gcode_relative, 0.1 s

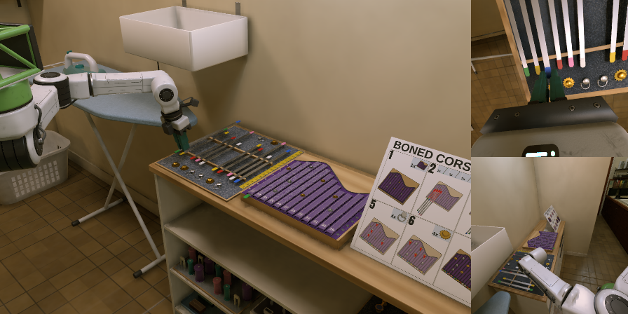R 895 -105 68, 22 -9 -97, -36 -93 0, 10. Base. Camera -269 -798 752, 81 34 -48, 38 -93 -3

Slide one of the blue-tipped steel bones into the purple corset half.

G91 G1 X-10.4 Y-4.5 Z0.7 A0.0 B0.0 C0.0 S0.0
